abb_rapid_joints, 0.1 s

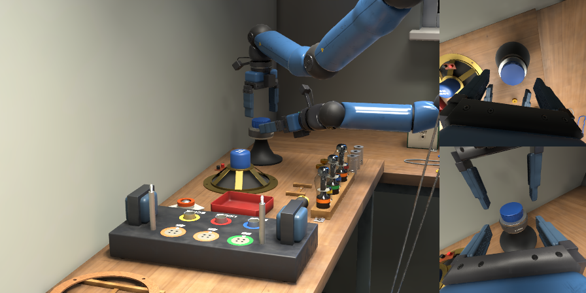R joints -40 13 79 -61 -41 -113, 623 78 119, 95 6 -29, 6 -100 0, 94. L joints -13 49 54 0 -103 -165, 680 81 157, 0 0 -100, 4 -100 0, 94. Torso joints 736. Base. Camera -916 1571 643, 74 -62 -26, -64 -77 -2
T_ROB_R: MoveAbsJ [-40.4,12.5,78.9,-61.3,-40.7,-113.4], vmax, fine, tool0;
T_ROB_R: g_MoveTo 94.0;
T_ROB_L: MoveAbsJ [-12.6,48.8,53.5,0.1,-102.5,-164.9], vmax, fine, tool0;
T_ROB_L: g_MoveTo 94.0;
Set_torso [735.8];
Set_base [0.0,0.0,0.0];

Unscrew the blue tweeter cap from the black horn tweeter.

T_ROB_R: MoveAbsJ [-39.4,14.8,71.2,-72.9,-36.5,-101.4], vmax, fine, tool0;
T_ROB_L: MoveAbsJ [-12.6,48.6,51.3,0.2,-100.0,-164.9], vmax, fine, tool0;
T_ROB_L: g_MoveTo 75.0;
Set_base [0.1,0.0,0.0];
